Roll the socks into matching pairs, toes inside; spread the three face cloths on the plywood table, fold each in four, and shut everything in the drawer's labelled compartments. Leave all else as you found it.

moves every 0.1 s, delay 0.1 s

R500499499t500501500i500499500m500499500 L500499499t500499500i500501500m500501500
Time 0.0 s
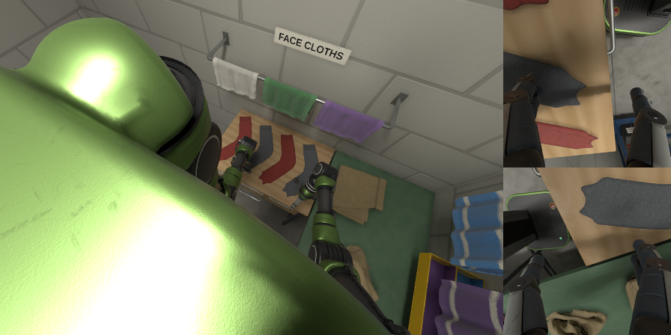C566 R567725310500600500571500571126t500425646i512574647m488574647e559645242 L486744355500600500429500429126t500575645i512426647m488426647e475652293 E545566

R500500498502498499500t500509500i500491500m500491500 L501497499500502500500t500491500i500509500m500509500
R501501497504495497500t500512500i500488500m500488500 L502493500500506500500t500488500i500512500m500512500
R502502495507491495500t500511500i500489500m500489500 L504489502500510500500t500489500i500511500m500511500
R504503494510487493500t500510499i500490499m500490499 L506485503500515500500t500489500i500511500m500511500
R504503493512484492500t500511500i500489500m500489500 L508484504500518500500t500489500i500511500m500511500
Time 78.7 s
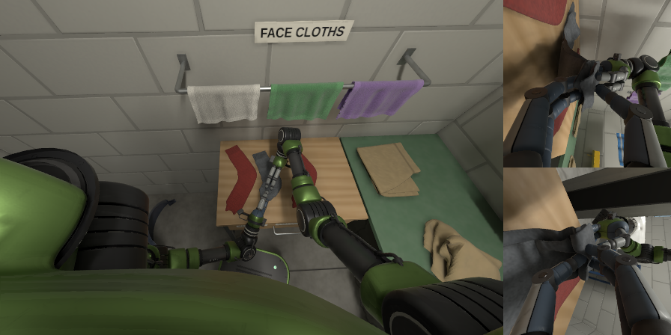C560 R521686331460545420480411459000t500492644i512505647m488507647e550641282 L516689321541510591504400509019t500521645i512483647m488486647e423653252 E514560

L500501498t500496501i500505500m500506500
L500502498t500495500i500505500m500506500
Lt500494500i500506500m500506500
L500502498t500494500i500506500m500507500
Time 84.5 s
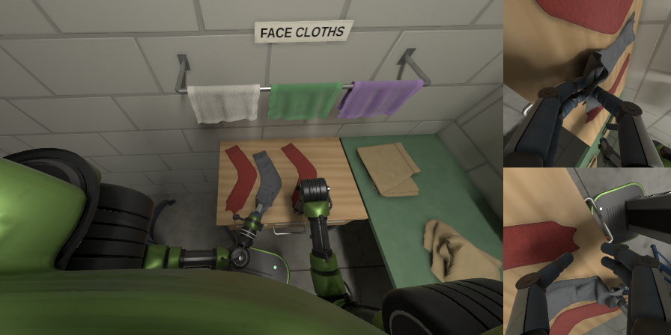C560 R553690310492598484456483412040t500471645i512528646m488528646e557657221 L511699310533561572525421556000t500510646i512496647m488497648e407647257 E514560

L498504492500501501500
L497505490
L496506489
L496506488500501501500
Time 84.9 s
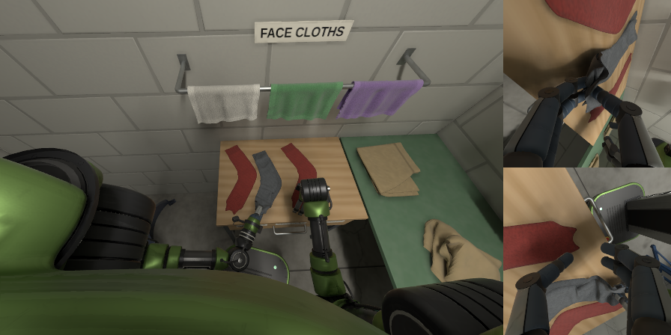C560 R553690310492598484456482412040t500471645i512528646m488528646e556657221 L510700307533561571526421556000t500510646i512496647m488497648e407647259 E514560

L496505488499501501500
L496505488498501501500
L497504489498501501500
L497503489498501501500
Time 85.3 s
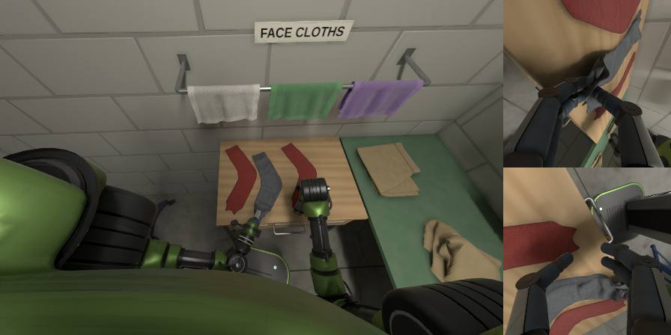C560 R553690310492598484456482412040t500471645i512528646m488528646e557657221 L509702303534563570527422556000t500510646i512496647m488497648e407647262 E514560

L498502491498501501500
L498501493
hold
hold
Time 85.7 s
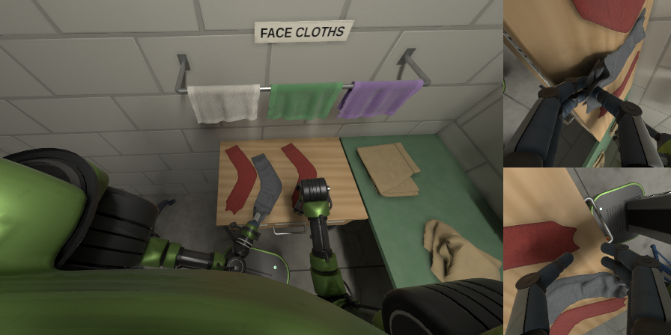C560 R553690310492598484456482412040t500471645i512528646m488528646e557657221 L508703301534564569529423557000t500510646i512496647m488497648e406646265 E514560

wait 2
L500499499499500500500
L501498499496501502500
L501496501493501504500
L502494502488501506500
